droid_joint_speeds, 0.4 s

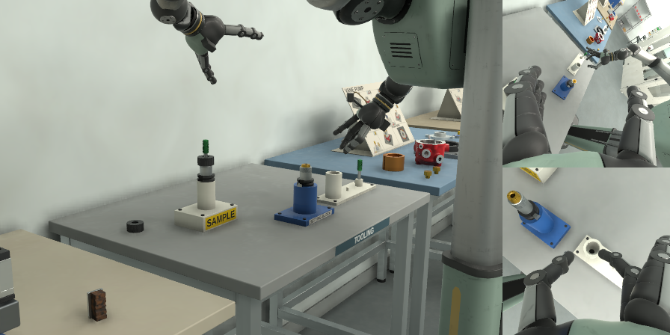R joints 57 56 -79 111 -41 -12 156, 523 -115 1027, 30 55 -78, 89 -45 2, 37, tips 0 -28 145, 23 101 131, 0 27 147, -23 102 130. L joints 48 108 -55 124 -20 43 -156, 440 302 1302, 35 -82 -46, -56 -57 60, 126, tips 0 76 145, 23 -74 147, 0 -74 147, -23 -74 147. Torso joints 922. Base. Camera -870 998 1369, 85 -48 -22, -50 -87 0

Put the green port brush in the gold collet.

[-0.28, 0.34, 0.01, -0.20, 0.62, 0.19, -0.05, 0.75, 0.000, 0.004, 0.000, 0.000, 0.000, 0.000, 0.000, -0.008, -0.002, 0.000, 0.000, 0.000, 0.00, 0.00, 0.00, 0.00, 0.00, 0.00, 0.00, 0.00, 0.000, 0.000, 0.000, 0.000, 0.000, 0.000, 0.000, 0.000, 0.000, 0.000, 0.000, 0.000, 0.000, 0.000, 0.000, 0.000]
